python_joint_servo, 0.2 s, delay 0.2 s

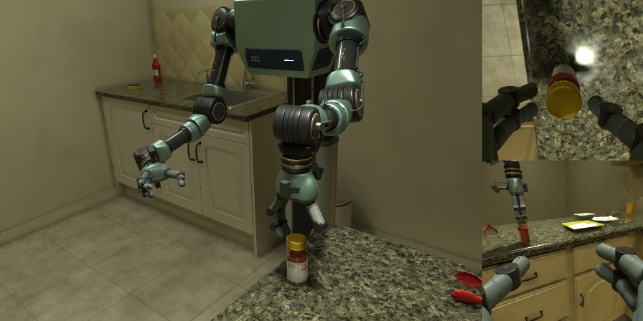R joints 20 -2 58 94 -64 -13, 615 -7 104, 42 91 0, 91 -42 0, 69, tips 0 -44 146, 12 43 147, -12 43 147. L joints 47 20 54 14 -101 -107, 624 417 107, 1 0 -100, 9 100 0, 52, tips 0 35 145, 12 -34 146, -12 -34 146. Torso joints 855. Camera 1227 815 548, -70 -62 -35, -65 76 -5
right.servo_j([0.355, -0.035, 1.009, 1.640, -1.125, -0.232])
right.gripper.move(0.069)
right.move_thumb(0.000, -0.044, 0.146)
right.move_index(0.012, 0.043, 0.147)
right.move_middle(-0.012, 0.043, 0.147)
left.servo_j([0.822, 0.342, 0.934, 0.237, -1.768, -1.864])
left.gripper.move(0.052)
left.move_thumb(0.000, 0.035, 0.145)
left.move_index(0.012, -0.034, 0.146)
left.move_middle(-0.012, -0.034, 0.146)
torso.move(0.855)

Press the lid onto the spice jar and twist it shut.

right.servo_j([0.356, -0.035, 1.007, 1.641, -1.125, -0.233])
right.gripper.move(0.070)
right.move_thumb(0.000, -0.043, 0.146)
right.move_index(0.012, 0.042, 0.147)
left.servo_j([0.929, 0.344, 0.948, 0.216, -1.887, -1.867])
left.gripper.move(0.073)
left.move_thumb(0.000, 0.046, 0.145)
left.move_index(0.012, -0.046, 0.146)
left.move_middle(-0.012, -0.045, 0.146)
